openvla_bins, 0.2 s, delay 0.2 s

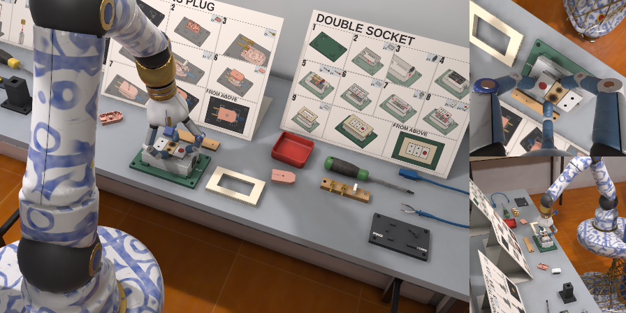R -128 -16 1059, 11 76 65, -93 -14 33, 45, tips 0 -30 133, 27 15 134, -27 16 134. Base. Camera 798, 9 -71 -70

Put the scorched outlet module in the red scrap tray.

128 128 129 128 128 128 49 128 131 126 125 126 126 131 127 126 128 128 128
